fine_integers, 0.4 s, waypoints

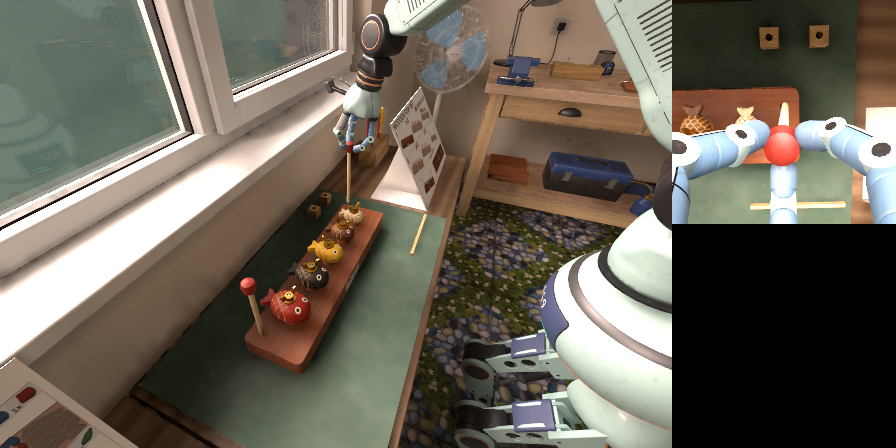R 557 -185 258, 26 0 -97, -52 -84 -14, 20, tips 0 -19 146, 15 8 146, -16 9 146. Base. Camera 297 513 592, 31 -72 -63, -92 -39 -1
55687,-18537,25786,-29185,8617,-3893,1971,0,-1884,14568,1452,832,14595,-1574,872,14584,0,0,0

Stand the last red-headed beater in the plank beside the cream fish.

55366,-18305,25653,-29212,8588,-3681,474,0,-914,14139,188,93,13927,-332,187,13979,7,-2,0
